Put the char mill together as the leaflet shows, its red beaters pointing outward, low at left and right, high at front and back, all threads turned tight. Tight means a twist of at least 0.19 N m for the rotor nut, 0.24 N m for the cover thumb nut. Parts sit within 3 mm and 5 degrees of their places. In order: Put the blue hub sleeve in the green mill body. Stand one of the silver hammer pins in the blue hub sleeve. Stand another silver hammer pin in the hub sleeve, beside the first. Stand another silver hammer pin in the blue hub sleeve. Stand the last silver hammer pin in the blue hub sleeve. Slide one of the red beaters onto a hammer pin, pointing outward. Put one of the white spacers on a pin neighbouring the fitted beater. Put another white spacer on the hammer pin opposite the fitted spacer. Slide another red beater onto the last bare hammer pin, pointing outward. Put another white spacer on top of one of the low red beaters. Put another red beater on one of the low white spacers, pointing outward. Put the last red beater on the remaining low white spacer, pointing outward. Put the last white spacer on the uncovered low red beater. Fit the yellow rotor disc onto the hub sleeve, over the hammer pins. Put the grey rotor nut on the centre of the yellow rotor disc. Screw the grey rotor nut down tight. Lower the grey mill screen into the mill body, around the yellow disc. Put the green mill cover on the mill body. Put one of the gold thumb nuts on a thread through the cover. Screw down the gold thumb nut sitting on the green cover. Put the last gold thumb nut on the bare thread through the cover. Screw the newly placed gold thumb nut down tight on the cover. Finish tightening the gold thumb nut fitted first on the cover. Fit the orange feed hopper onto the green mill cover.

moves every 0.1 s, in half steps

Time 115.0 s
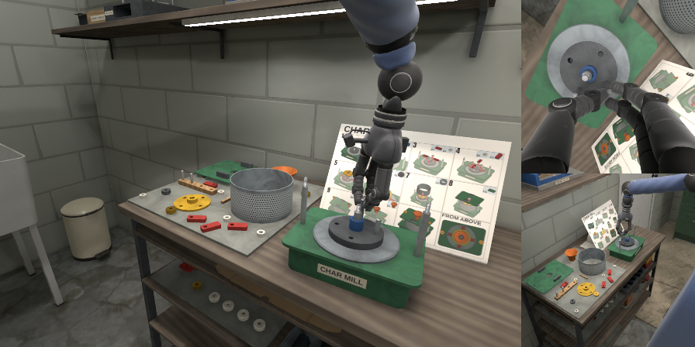C520 R561571398493599509501491600000t500490676i515512678m485505675e499452308

R496502500
R497504501
R497506501
R496506500
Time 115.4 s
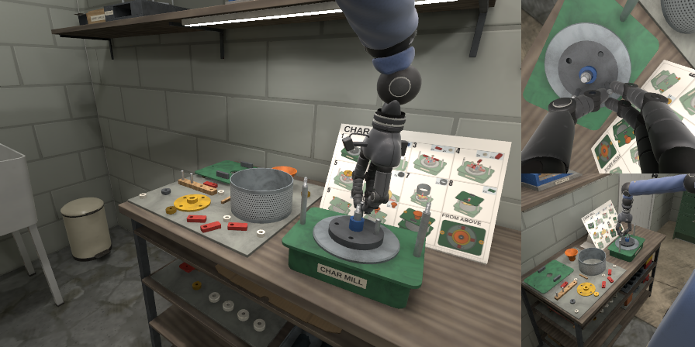C520 R561573398493599509501491600000t500490676i515512678m485505675e500453309

R496506500
R498508499
R498506499
R497504501
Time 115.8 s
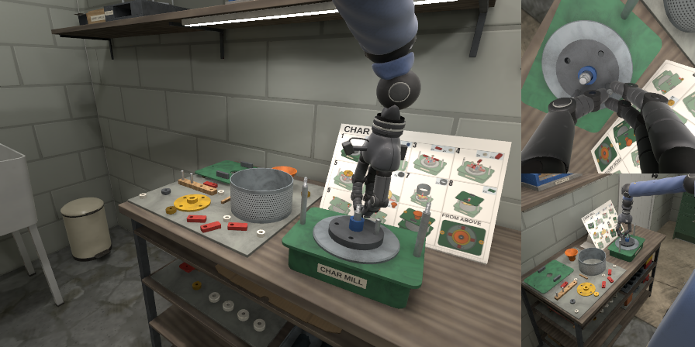C520 R561575398493599509501491600000t500490676i515512678m485505675e500454309

R496500500
hold
hold
hold
Rt500503499i500494498
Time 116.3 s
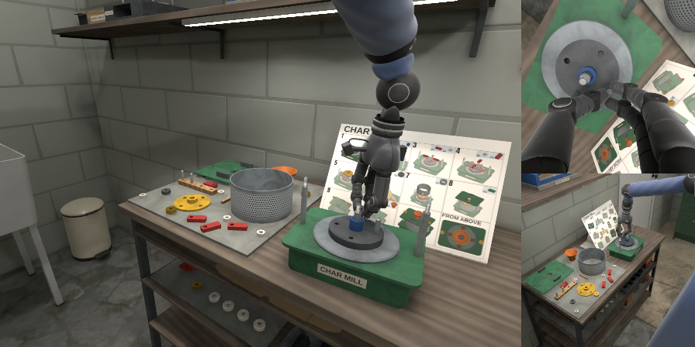C520 R561575398493599509501491600000t500490676i515512678m485505675e500455309

Rt500499500i500499500m500499500
Rt500498500i500502500m500502500
Rt500497500i500503500m500504500
Rt500497500i500504500m500505501
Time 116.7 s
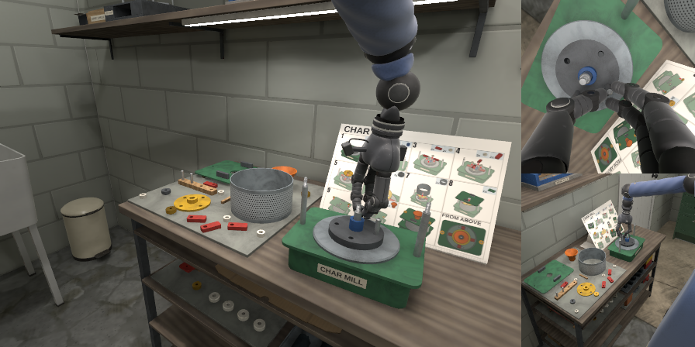C520 R561575398493599509501491600002t500487676i515515679m485507675e500455309

Rt500492500i500508500m500510501
Rt500492500i500506500m500510502
Rm500509501
Rm500506501
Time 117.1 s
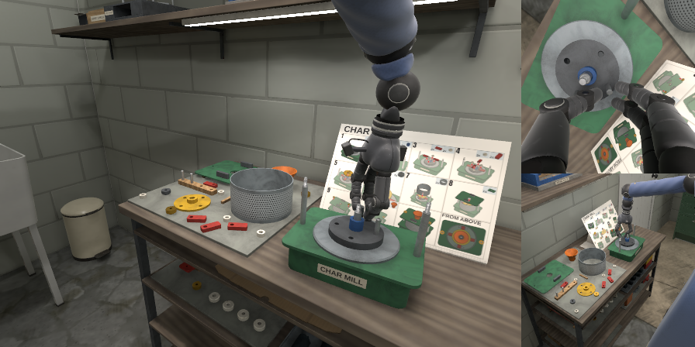C520 R561575398493599509501491600018t500479676i515521679m485518677e500455309

Ri500500499m500504501
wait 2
R497494501
R497490501
R496484500
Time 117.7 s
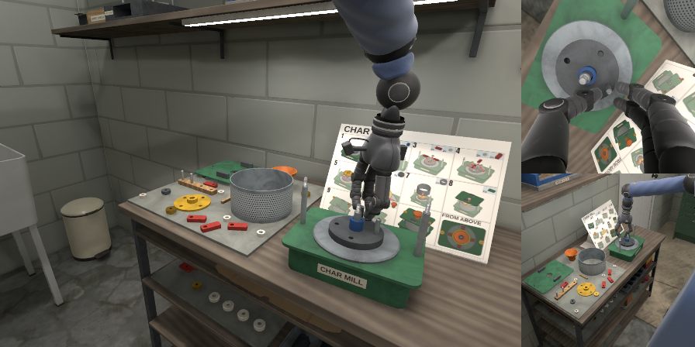C520 R561575399493599509501491600020t500478676i515521678m485520678e500454309

R492476503
R487472507500498500500
R483472512498496499500
R475476519497494496500e496484521
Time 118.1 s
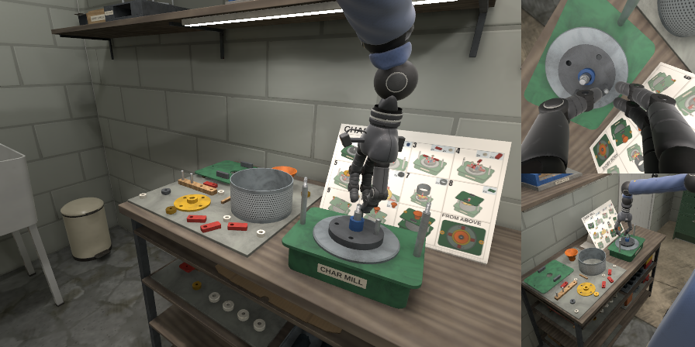C520 R559570400494599508499491600020t500478676i515521678m485520678e499452309

R463478529496490496500
R452478539494488495500
R440480548492484494500
R429490556492482494500
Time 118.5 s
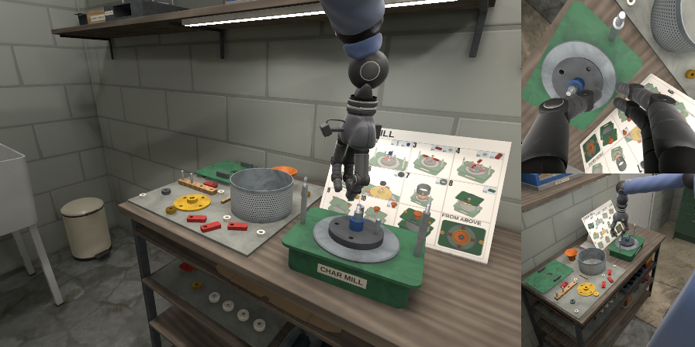C520 R550566408497600504490496599020t500478676i515521678m485520678e498447314

R421498564494480495500e492488556
R414504569495476497500e490488560
R408504573498476499500e492496556
R404504575500476500500e492502556
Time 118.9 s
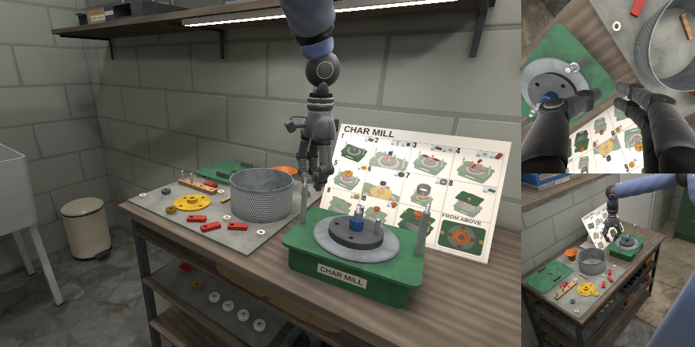C520 R532567422500600500473500596020t500478676i515521678m485520678e496443325

R404504575500474500500e490502560
R404502575500474500500e488502565
R404502575500474500500e485502566
R404502577502474501500e483504570
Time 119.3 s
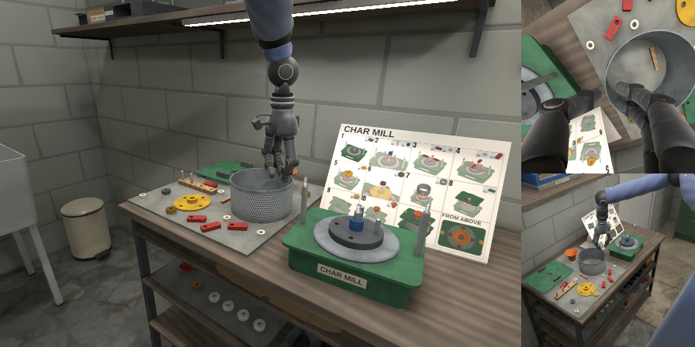C520 R512568438501600500455501589020t500478676i515521678m485520678e493442338

R405502578502474501500e480502571
R404504575500474500500
R404504575500474500500
R404506577502474501500e472510578
